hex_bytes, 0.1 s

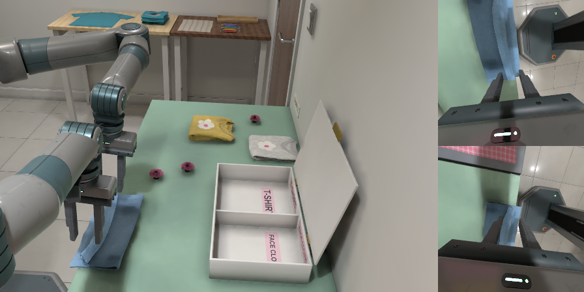R -280 652 625, -10 99 0, -99 -10 4, 45. L -271 651 810, -11 99 1, -99 -11 4, 45. Base. Camera 723, 2 54 84, 100 -4 0

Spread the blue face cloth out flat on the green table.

7FE7D67F8800800800AD98067DE7FC800800800AD6800800800
